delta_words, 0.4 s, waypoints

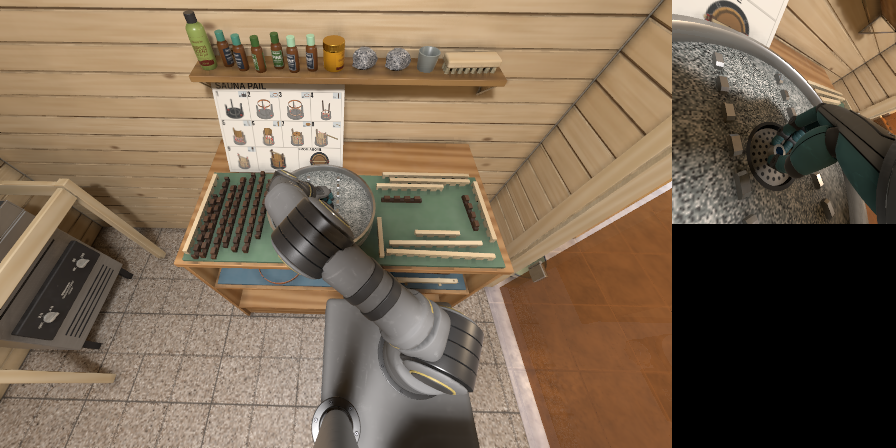R -46 665 476, 2 100 0, 81 -1 59, 10, tips 12 28 104, 20 50 105, 5 51 105. Base. Head 2 58. Camera 719, 0 85 53, 100 0 0

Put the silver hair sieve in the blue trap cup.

R down 9 close 10t500510497i499495498m500494497 B500500500
